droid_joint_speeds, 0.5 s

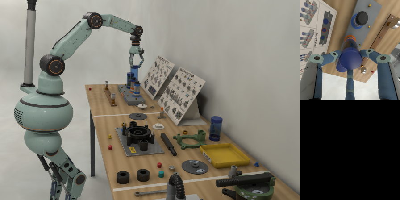R joints 6 33 66 0 74 -149, 585 -61 232, -2 -1 -100, -80 60 1, 51, tips 0 -32 146, 31 18 146, -28 16 146. Torso joints 289. Base. Camera -825 -1632 641, 68 67 -30, 71 -70 5

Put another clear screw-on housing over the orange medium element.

[-0.01, 0.09, 0.17, 0.00, -0.26, 0.01, 0.75, 0.000, 0.000, 0.000, 0.001, -0.003, 0.000, 0.000, 0.000, 0.000, 0.000, 0.000, 0.000, 0.000]
